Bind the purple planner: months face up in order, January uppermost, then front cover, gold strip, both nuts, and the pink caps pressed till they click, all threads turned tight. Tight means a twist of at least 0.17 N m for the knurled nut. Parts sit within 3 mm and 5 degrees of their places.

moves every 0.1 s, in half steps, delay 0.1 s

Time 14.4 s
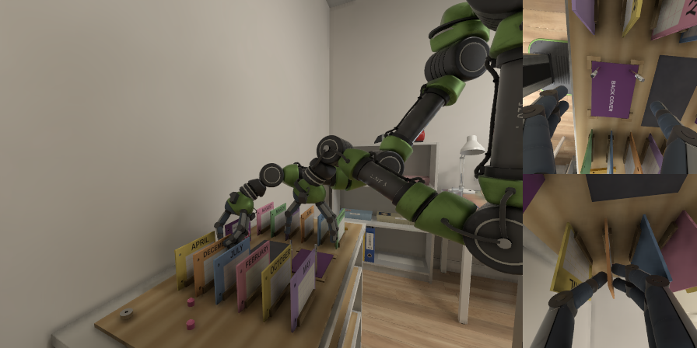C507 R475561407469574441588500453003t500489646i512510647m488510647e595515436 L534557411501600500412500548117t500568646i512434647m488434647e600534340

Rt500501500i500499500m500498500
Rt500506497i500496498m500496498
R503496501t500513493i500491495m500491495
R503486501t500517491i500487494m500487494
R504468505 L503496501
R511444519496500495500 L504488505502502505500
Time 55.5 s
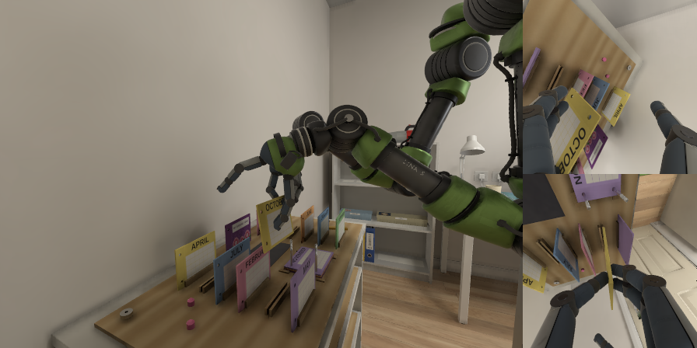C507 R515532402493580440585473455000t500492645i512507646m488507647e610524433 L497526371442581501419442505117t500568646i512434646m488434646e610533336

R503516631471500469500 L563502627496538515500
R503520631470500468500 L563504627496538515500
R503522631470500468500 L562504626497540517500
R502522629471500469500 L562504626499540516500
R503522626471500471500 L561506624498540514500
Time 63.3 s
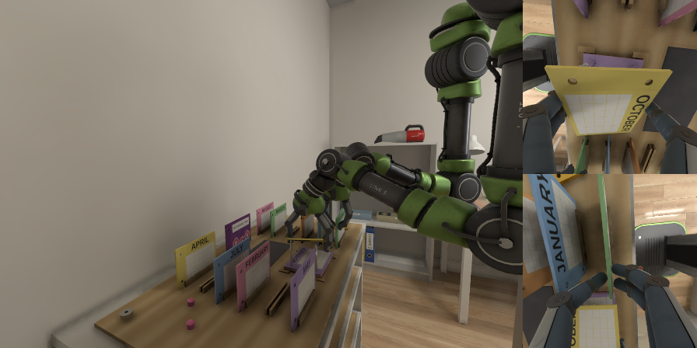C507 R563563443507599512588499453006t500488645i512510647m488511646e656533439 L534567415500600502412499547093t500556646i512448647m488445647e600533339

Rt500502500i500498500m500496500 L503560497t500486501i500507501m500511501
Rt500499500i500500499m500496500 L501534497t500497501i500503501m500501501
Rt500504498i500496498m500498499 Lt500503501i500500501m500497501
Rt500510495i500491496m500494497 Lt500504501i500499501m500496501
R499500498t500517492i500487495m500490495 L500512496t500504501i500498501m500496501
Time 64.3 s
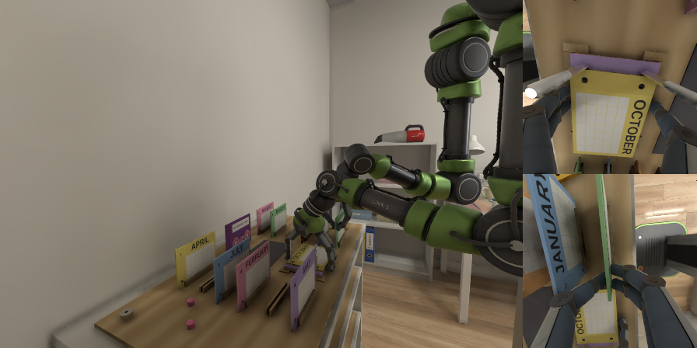C507 R563563443507599512588499453000t500492644i512507646m488507646e656533440 L534579415500600502412499547116t500568646i512435647m488434647e602533338

R502496499 Lt500498500i500501500
R502486499 L502492499
R500468500 L502484499
R496438500 L503468501
R487412501 L501454502501500502500
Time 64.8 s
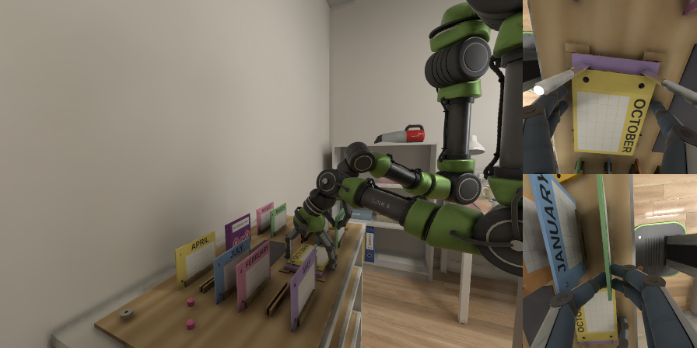C507 R563561443507599512588499453000t500492644i512507647m488507646e655533439 L534578415500600502412499547118t500568646i512433647m488433647e602533337

R474390501499502498500 L504442509503502507500
R462384504496502495500 L507436515504506514500
R442390509490502492500 L511440524507508521500
R424404517485502487500 L512448527507510525500
R405430528479504483500 L514456531508510527500
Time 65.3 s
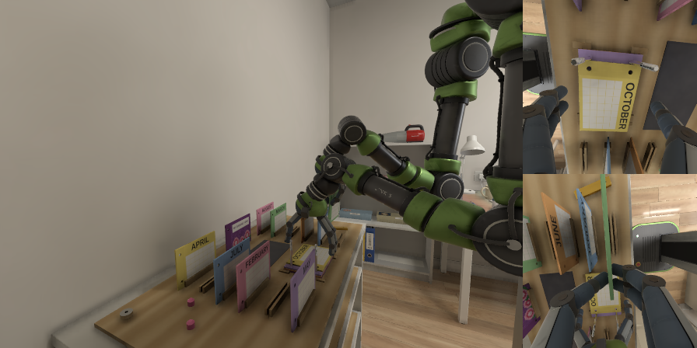C507 R556540444509599509588497452000t500492644i512508647m488507646e638533437 L534566417494600504413492549118t500568646i512433647m488433647e601533337

R390454537476504480500 L514458531508510527500
R381474543472506478500 L512458532508510527500
R379484542469506477500 L512458532508510527500
R382490534468506477500 L508460532509510529500
R387494521468506477500 L502460528509512529500
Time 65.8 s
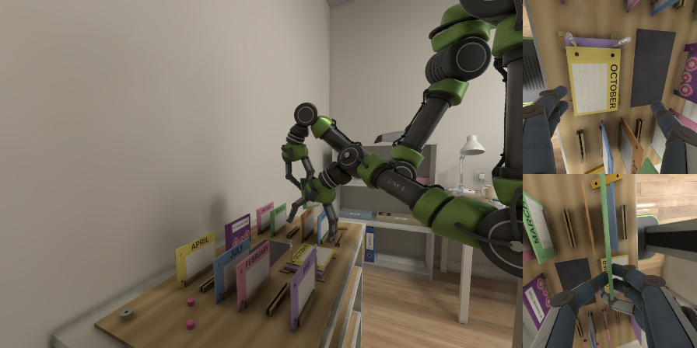C507 R533530451524597490584474452000t500492644i512508647m488507646e605521442 L536557424474596511421472554118t500568646i512433647m488433647e602533334

R397500496467506476500 L494462525511512528500
R410504471467506476500 L484462523510510526500
R424508449465506476500 L477462522510510526500
R435512435465506476500 L470462520509510529500
R448512434468506479500 L467464519509510529500
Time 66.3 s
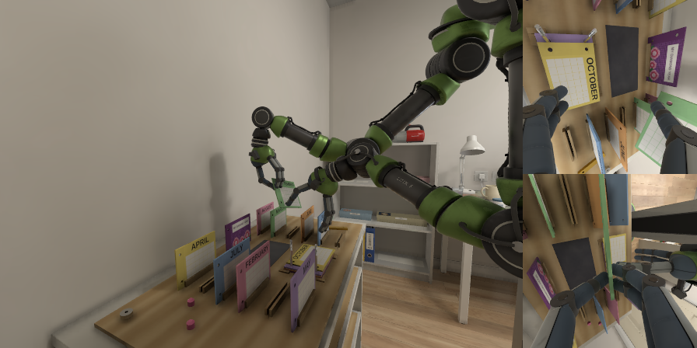C507 R511530449541585466574447459000t500492644i512507647m488507646e582503449 L534549430456588520433453557118t500568646i512433647m488433647e602533332

R460510441474506481500 L466464518509510529500
R475506461483504488500 L466464518509510529500
R487504477490504493500 L466464518509510529500
L467466519508510527500
L469466519508510527500
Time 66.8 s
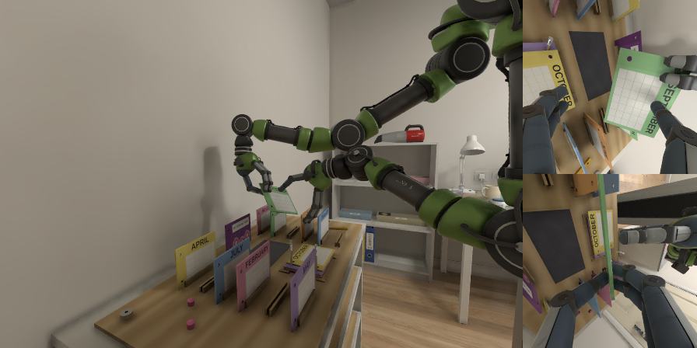C507 R503531438550571451565431467000t500492644i512507647m488507646e572489449 L526541434441575529449437558118t500568646i512433647m488433647e603533332

L473470517506510523500
L479476512507508519500
L486484508
L491490504503502507500
hold
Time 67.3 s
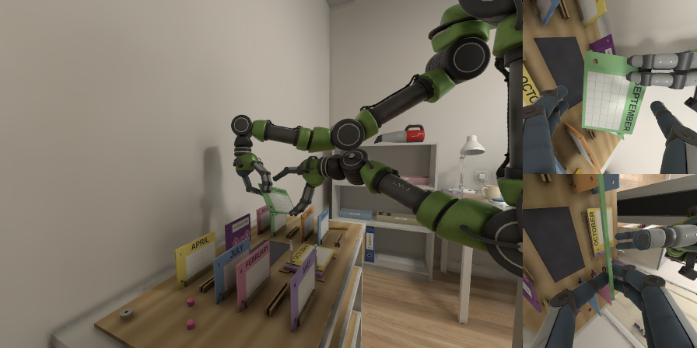C507 R502532438550571450565431467000t500492644i512507647m488507646e572489449 L520535438432563537463427558118t500568646i512433647m488433647e603533333

hold
hold
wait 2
Rt500514494i500485493
hold
hold
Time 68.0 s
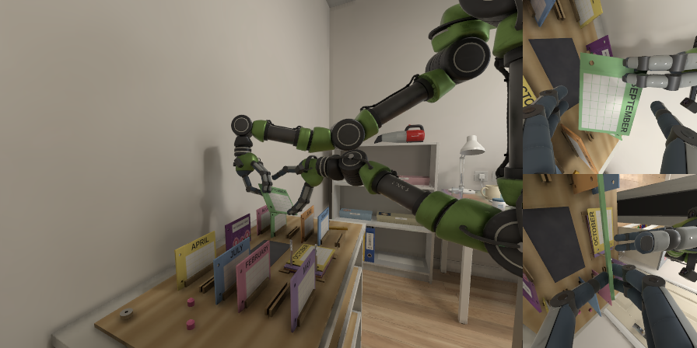C507 R502532438550571450565431467000t500492644i512507647m488507646e572489449 L519534438431562537465426558118t500568646i512433647m488433647e603533333

L515494493499500498500
L527494483498498496500
L551506461495494485500
L567524441491490476500
L581538428488488464500
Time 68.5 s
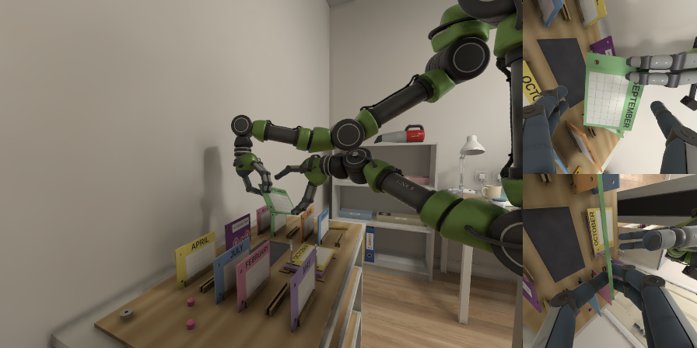C507 R502532438550571450565431467000t500492645i512507647m488507646e572489449 L522534435432564536462428558118t500568646i512433647m488433647e604533330

L580544424486486460500
L558544440485484458500
L534542458485484458500
L511538475484484457500
R503498501 L498536486484484457500
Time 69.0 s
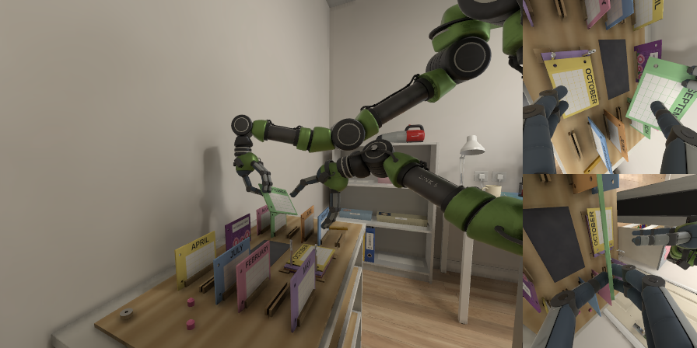C507 R503532438550571450565431467000t500492645i512507647m488507646e572489449 L536543421450584523438448558118t500568646i512433647m488433647e606531322

L493534490484484457500
L491534491484484457500
L491534491484484457500
L491534489485484458500
L491530491487486462500
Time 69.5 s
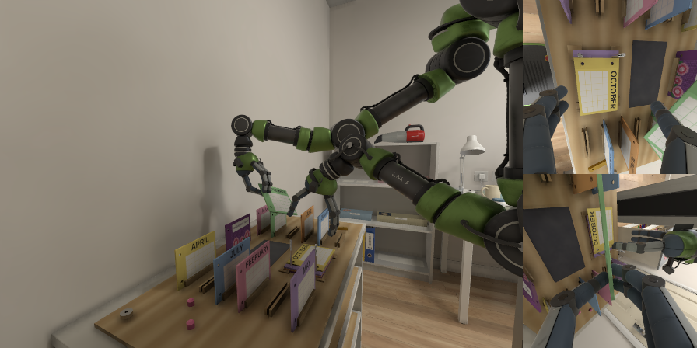C507 R503532438550571450565431467000t500492645i512507647m488507646e572489449 L536552418479597508419478554118t500568646i512433647m488433647e603533335

L494526492490488469500
L498516495493492479500
L500510496495494489500
hold
L502500499
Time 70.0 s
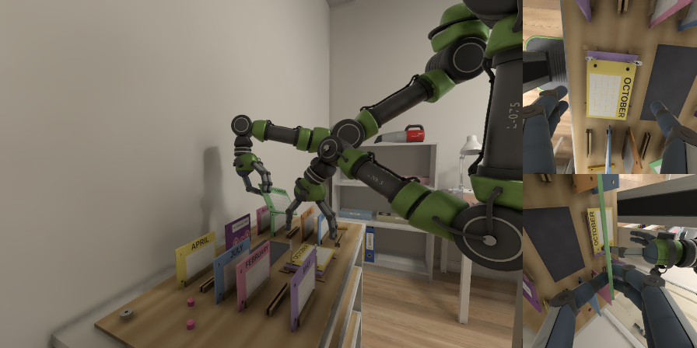C507 R502532438550571450565431467000t500492645i512507647m488507646e572490449 L535557416500600500412500548118t500568646i512433647m488433647e598534343

hold
hold
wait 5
L503512501
L503528503500502500500
L505556506
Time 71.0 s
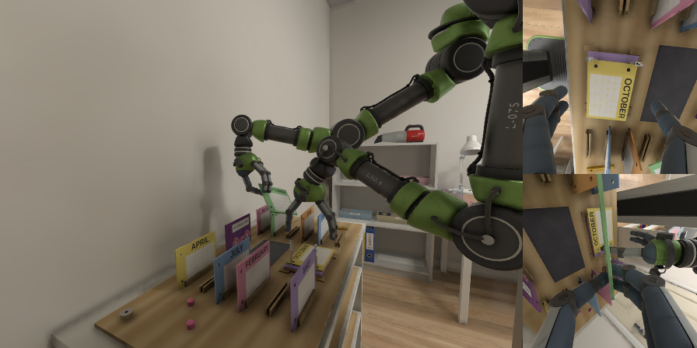C507 R503532438550571450565431467000t500492645i512507647m488507646e572489449 L535558416500600500412500547118t500568646i512433647m488433647e598534343

L506578508
L506582508502502499500
L505574506
L504554505
L505540502500502500500
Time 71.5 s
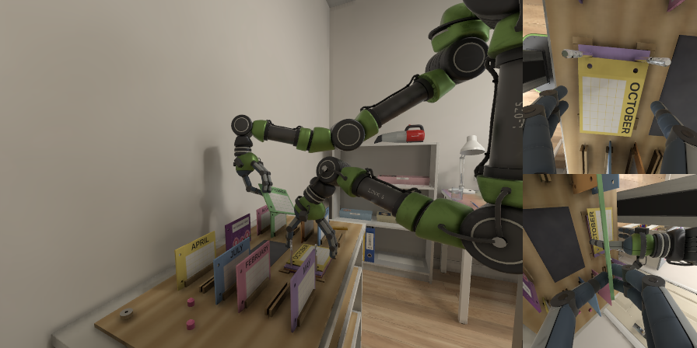C507 R503532438550571450565431467000t500492645i512507647m488507646e572489449 L535572418501600500413501549118t500568646i512433647m488433647e600534340

hold
L502510499
hold
Lt500496500i500503500m500503500
Lt500489500i500511500m500511500
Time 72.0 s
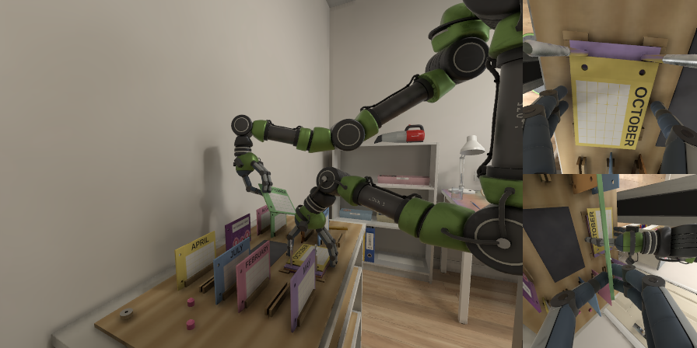C507 R503532438550571450565431467000t500492645i512507647m488507646e572489449 L535578418501600500413501549118t500568646i512433647m488433647e600533339

Lt500489500i500511500m500511500
Lt500491500i500510500m500510500
Lt500499500i500499500m500499500
Lt500495501i500501501m500501501
Lt500492502i500504501m500503501
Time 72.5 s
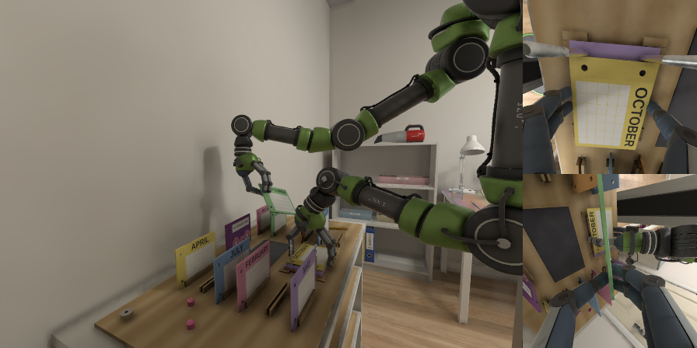C507 R503532438550571450565431467000t500492645i512507647m488507646e572489449 L535578418501600500413501549102t500560645i512441647m488441647e600533339

Lm500505501
Rm500488494 Lt500492501i500509501m500508501
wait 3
Lt500492501
hold
L503498501
L503492503
L504486505
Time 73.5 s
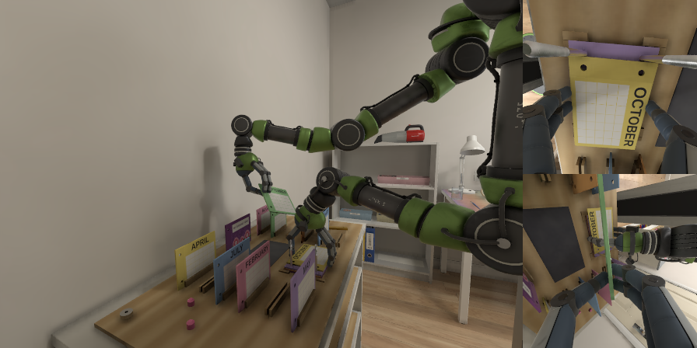C507 R503532438550571450565431467000t500492645i512507647m488507646e572489449 L535578418501600500413501549101t500559646i512441647m488441647e600533339

L504470505
L503456503
L503440501
L502432499
L502426499
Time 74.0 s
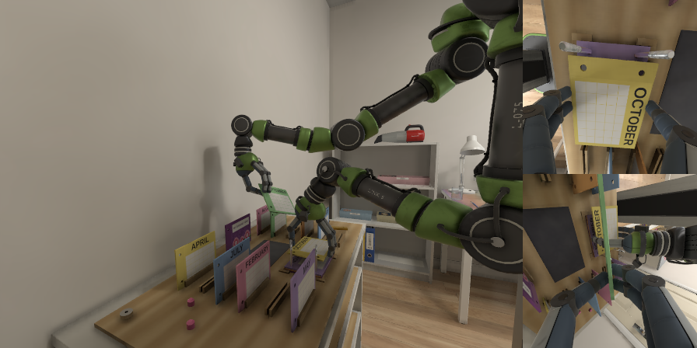C507 R503532438550571450565431467000t500492645i512507647m488507646e572489449 L536570419501600500413501549101t500559646i512441647m488441647e599534341

L501426497
L494442487500498500500
L488462475
L488482475500496500500
L491492480
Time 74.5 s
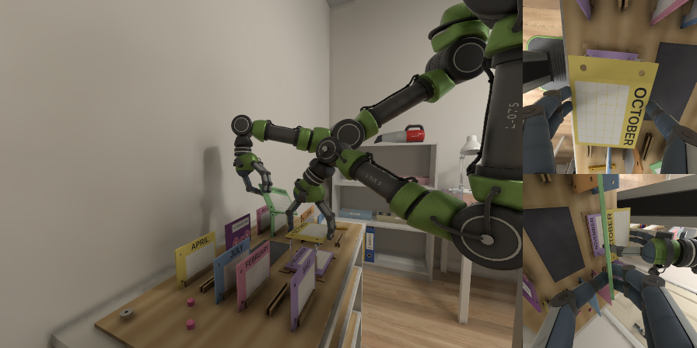C507 R503532438550571450565431467000t500492645i512507647m488507646e572489449 L534558416501600500413501549101t500559646i512441647m488441647e597534343

hold
hold
L502500499
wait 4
L502504499
L500510500
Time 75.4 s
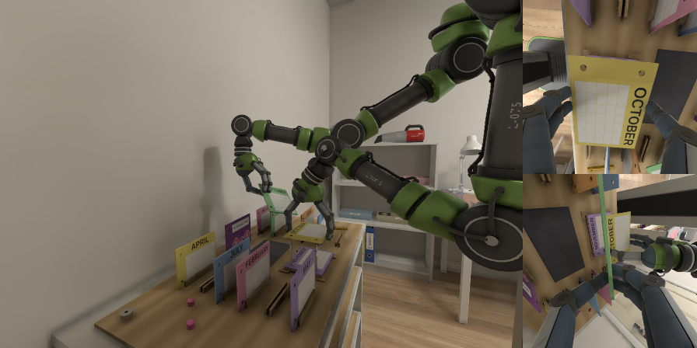C507 R503532438550571450565431467000t500492645i512507647m488507646e572489449 L533557414501600500412501548101t500559646i512441647m488441647e598534343

L500514500
L503512501
L503512501
L502512499
L502508499
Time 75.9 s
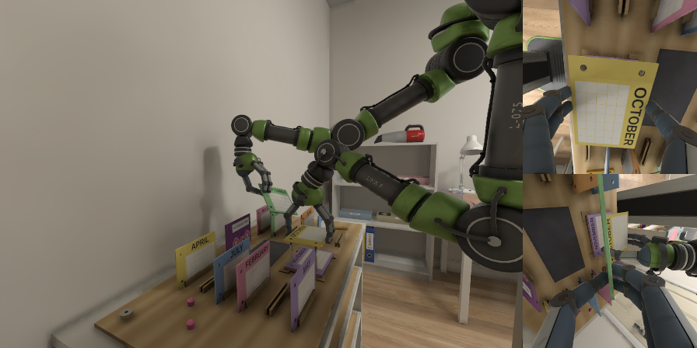C507 R503532438550571450565431467000t500492645i512507647m488507646e572489449 L533560414501600500412501548101t500559646i512441647m488441647e598534342

hold
hold
hold
L503512501
L503530501
L502560499
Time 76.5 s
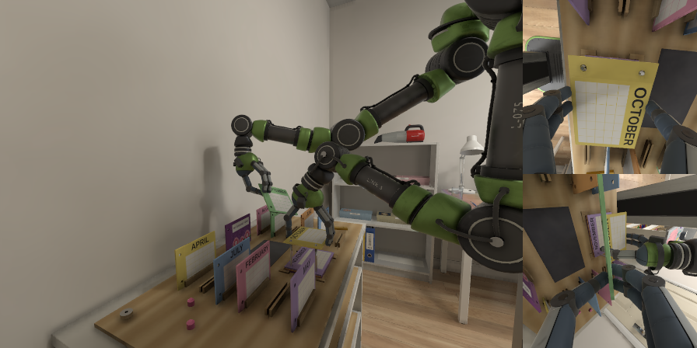C507 R503532438550571450565431467000t500492645i512507647m488507646e572489449 L533561414501600500412501548101t500559646i512441647m488441647e599534341

L502578499
L504576498
L504558498t500494501i500506501m500505501
L503532501t500498500i500502500m500502500
Lt500501500i500499500m500499500
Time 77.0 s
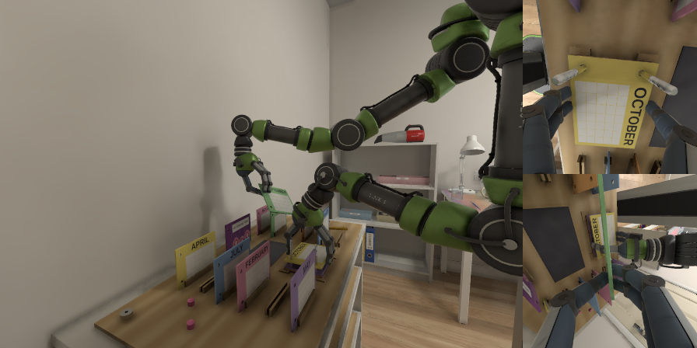C507 R503532438550571450565431467000t500492645i512507647m488507646e572489449 L533576414501600500412501548101t500559646i512441647m488441647e601533339

Lt500502500i500498500m500498500
Lt500503500i500497500m500496500
L502498499t500504500i500496500m500496500
Lt500506500i500495500m500496500
Lm500497500
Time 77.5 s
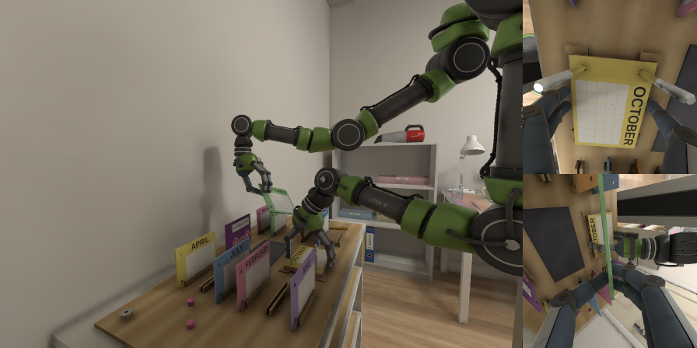C507 R503532438550571450565431467000t500492645i512507647m488507646e572489449 L533577415501600500412501548108t500562646i512437647m488437647e601533338

hold
hold
hold
L503490501
L503476501
L504452505
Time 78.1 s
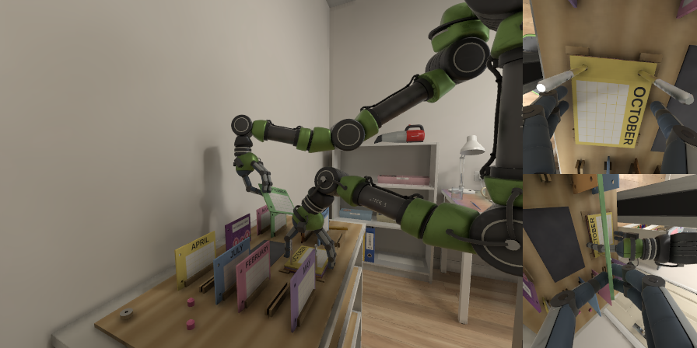C507 R503532438550571450565431467000t500492645i512507647m488507646e572489449 L533577414501600500412501548117t500567646i512434647m488434647e601533338

L505432506
L506418508
L508416507
L507432506
L506452504
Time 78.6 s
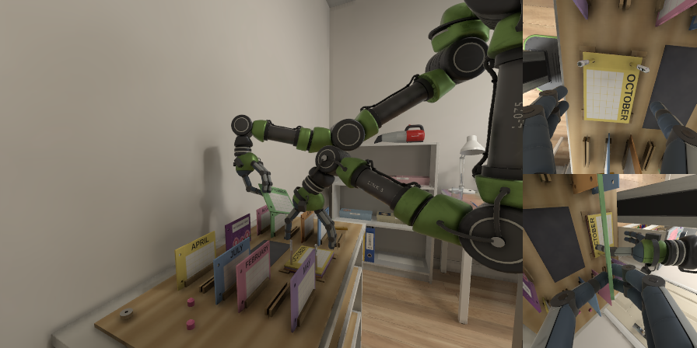C507 R503532438550571450565431467000t500492645i512507647m488507646e572489449 L534562416501600500412500548117t500567646i512434647m488434647e599534341

L503474501
hold
hold
hold
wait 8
Rt500513494i500484492 L503494501501502506500
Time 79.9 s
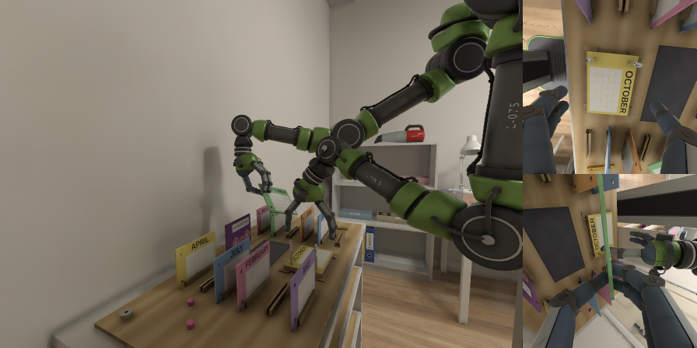C507 R503532438550571450565431467000t500492645i512507647m488507646e572489449 L534558416501600500412501548117t500567646i512434647m488434647e597534343

L505488502503504512500
L509480505508508523500
L512472508510512531500
L514466511513514538500
L514464511514516540500
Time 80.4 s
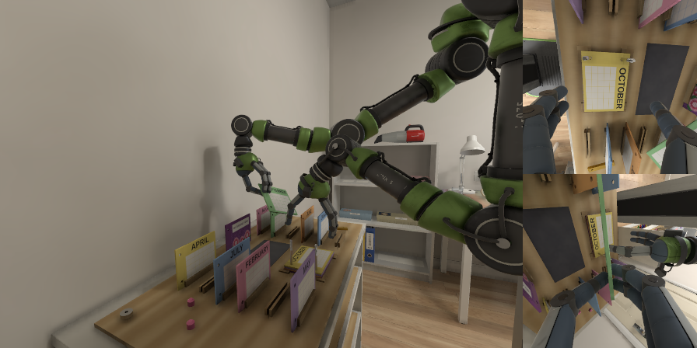C507 R503532438550571450565431467000t500492645i512507647m488507646e572489449 L535554417487599505415487552117t500567646i512434647m488434647e600533339

L514464511515516542500
L513462509516516543500
L513462509516516543500
L510462513516516543500
L496460524513516543500
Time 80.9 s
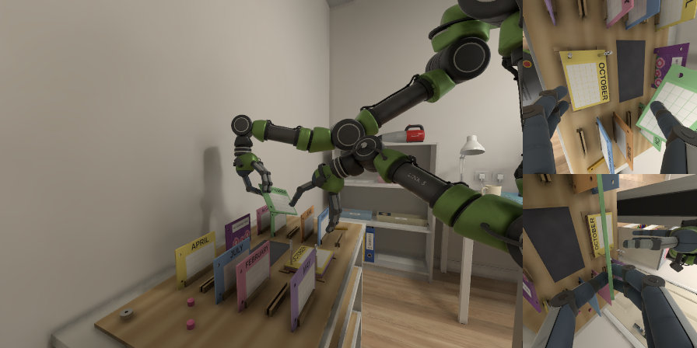C507 R503532438550571450565431467000t500492645i512507647m488507646e572489449 L537546420458589518431456558117t500567646i512434647m488434647e606532326

L474458540513516543500
L449456561515516542500
L429454575515514542500
L425462572512512536500
L433472561509510529500
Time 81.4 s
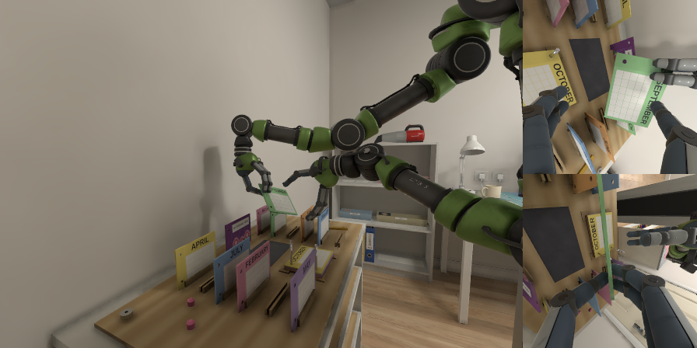C507 R503532438550571450565431467000t500492645i512507647m488507646e572489449 L527536431436570532455432559117t500567646i512434647m488434647e606532325

L457486540506508517500
L476496520504504509500
L492500506
hold
hold
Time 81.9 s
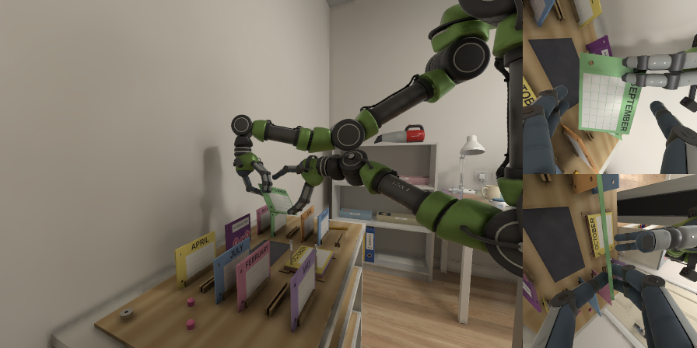C507 R503532438550571450565431467000t500492645i512507647m488507646e572489449 L519534438431562537465426558117t500567646i512434647m488434647e603533333

L503500501
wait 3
L496504502498502501500
L489508505496502502500
L480518509494504501500
L473522512494504501500
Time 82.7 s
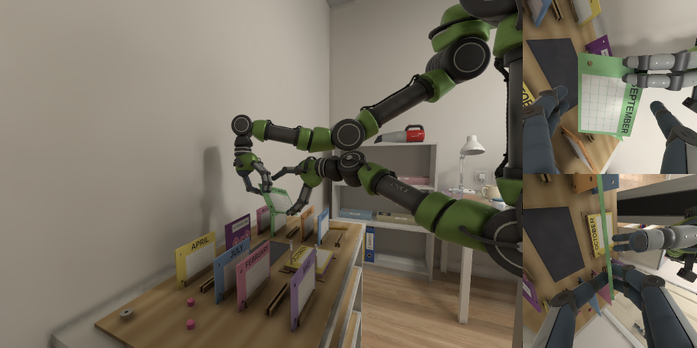C507 R503532438550571450565431467000t500492645i512507647m488507646e572489449 L518535439431562537466427559117t500567646i512434647m488434647e603533333

L475522512
L480518509
hold
hold
L503500501
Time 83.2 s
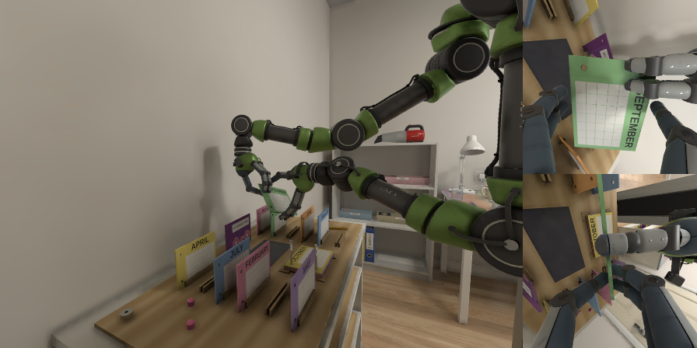C507 R502532438550571450565431467000t500492645i512507647m488507646e572489449 L513539441431563537467428561117t500567646i512434647m488434647e601533337

Lt500496500i500504500m500503500
Lt500489500i500512500m500511500
Lt500489500m500511500
Lt500498500i500501500m500499500
Lt500496501i500502501m500501501
Lt500488502i500508502m500508502
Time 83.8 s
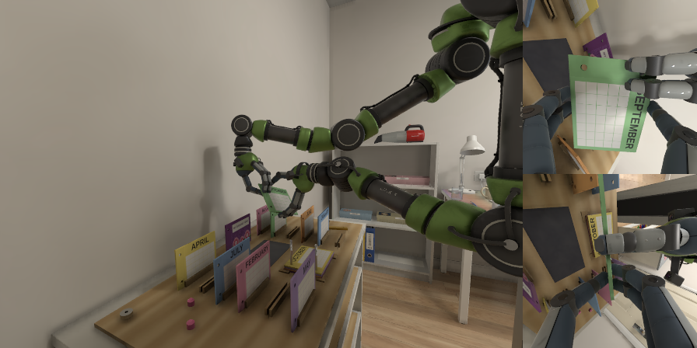C507 R503532438550571450565431467000t500492645i512507647m488507646e572489449 L513539441431563537467428561102t500560645i512441646m488441647e601533337

Rt500510495i500488494m500491496 Lt500482502i500515502m500515502
R501496502t500503499i500496499m500497499 Lt500483501m500513501
R499494503t500499500i500501500m500501500 Lt500482501i500515501m500514501
R493484510503498503500t500498500i500502500m500502500
R486472517508498507500t500497500i500503500m500503500
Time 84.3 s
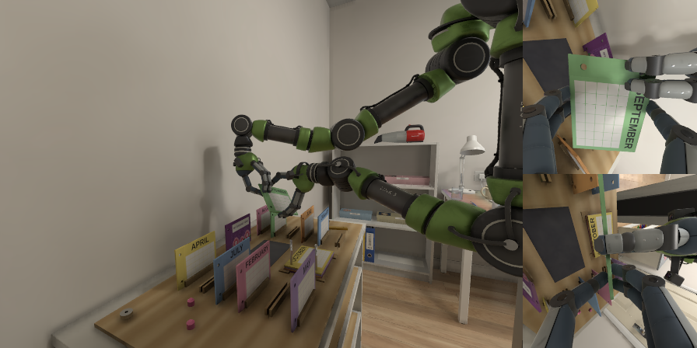C507 R502532438550571450565431467001t500490645i512508647m488508646e572489449 L513539441431563537467428561099t500558646i512441647m488441648e601533337

R475458536517496514500t500496500i500504500m500504500 L506500495498498496500
R466454551524496520500t500495500i500506499m500506500 L510502489498496490500
R475480564531494523500i500505499 L519504478493492481500
R489516571536494525500 L527508468491488471500
R503544573537494529500 L533510463488484464500
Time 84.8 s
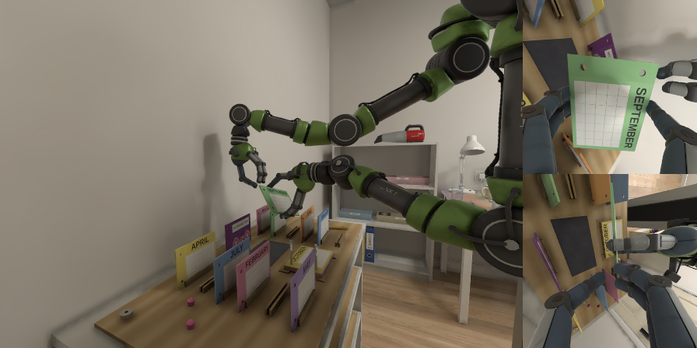C507 R497525446543581461572443461012t500485645i512514646m488514646e570486450 L514540439434567535462431561099t500558646i512442647m488441647e602533337

R507552574538494531500t500499500 L536512459488484459500
R507554574538494531500 L538514458488482459500
R507554574539492528500 L537514457488482459500
R506558574539492528500 L536514455486482460500
R505560573537492527500 L535514456485482458500
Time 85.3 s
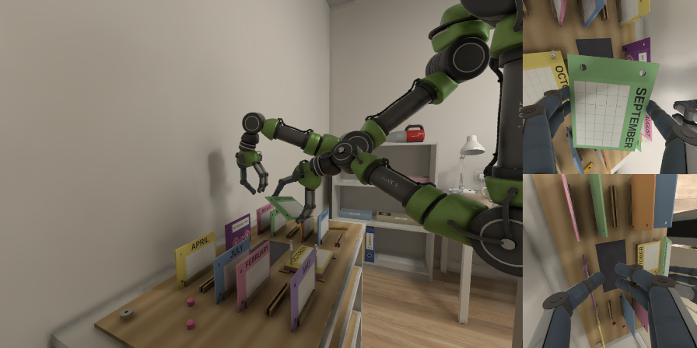C507 R496536463525596488583472452015t500483645i512516646m488515646e580500449 L522544430453585521438450560099t500558646i512442647m488441647e601533337

R507564567533494524500 L535516456485482458500
R507562558527496521500 L535518457487482457500
R505548540517498514500 L534530458487484457500
R504528523510498508500 L530544460488484459500
L524554465488484464500
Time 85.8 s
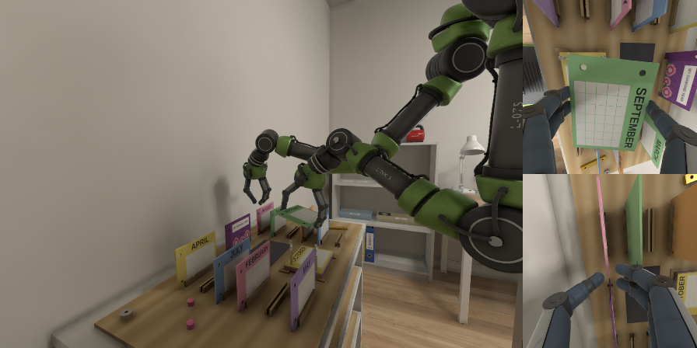C507 R497549477509599511588497452015t500483645i512516646m488515646e591511449 L530548420480598508419479554099t500558646i512442647m488441647e599534341

R501504502 L517554470488486470500
L511540482493492479500
L507524490
L505510496498498496500
hold
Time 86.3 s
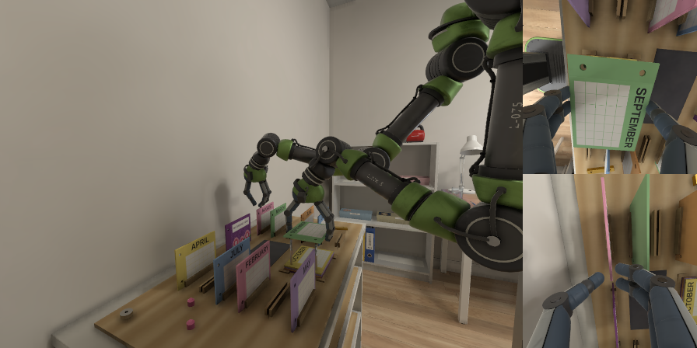C507 R497551478507599513588500453015t500483645i512516646m488515646e592512449 L533558415500600500412500548099t500558646i512442647m488441647e598534342

hold
hold
L503502501
L501504502
L501508502
L502508499
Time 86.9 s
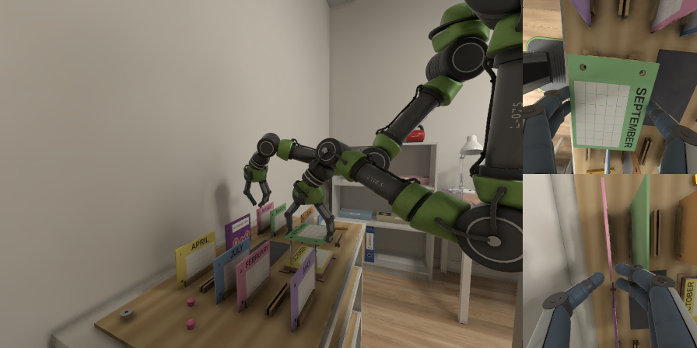C507 R497551478507599513588500453015t500483645i512516646m488515646e592512449 L533559414500600500412500547099t500558646i512442647m488441647e598534342

L502510499
L502512499
hold
hold
L502500499
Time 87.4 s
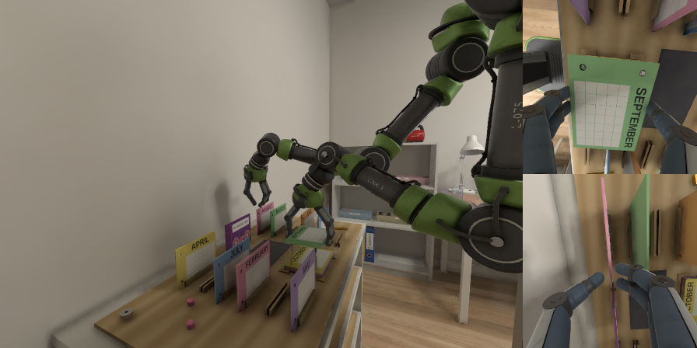C507 R497551478507599513588500453015t500483645i512516646m488515646e592512449 L533562414500600500412500547099t500558646i512442647m488441647e599534341

hold
hold
R504510498 L502512499
R504524500 L503530501
R503546501 L502556499
R501558502t500503500i500496500m500497500 L503574501
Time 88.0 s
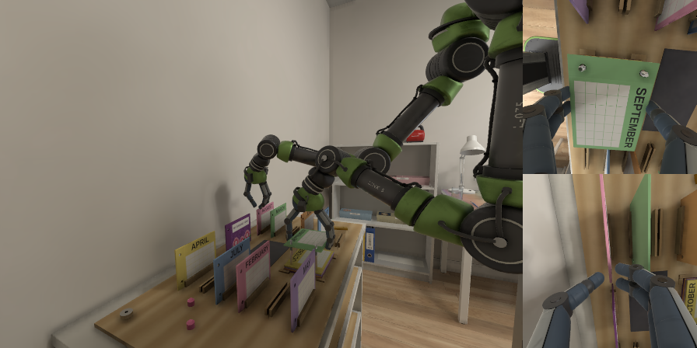C507 R497553478507599513588500453015t500483645i512516646m488515646e592513449 L533565415500600500412500548099t500558646i512442647m488441647e599534341

R503558501t500504500 L502572499
R502544499t500504500i500496500m500496500 L502558499t500487501i500511501m500510501
R502526499t500504500i500495500m500496500 L502532499t500496501i500504501m500504501
Rt500504500 Lt500501500i500499500m500499500
Rt500504500i500495500m500496500 Lt500502500i500498500m500498500
